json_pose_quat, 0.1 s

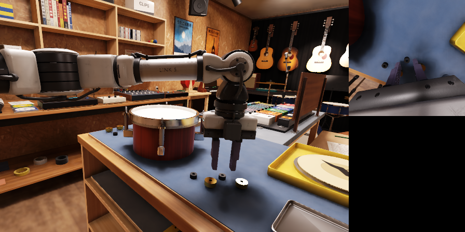R 858 -175 51, 0 -1 -100, 68 -73 1, 32. Base. Camera 481 -368 263, 70 67 -24, 70 -71 5
{"arm": {"position": [0.858, -0.175, 0.051], "rotation": [0.003, 0.931, 0.366, 0.000], "gripper": 0.032}, "base": [0.000, 0.000, 0.000]}

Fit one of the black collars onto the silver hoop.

{"arm": {"position": [0.858, -0.175, 0.033]}}
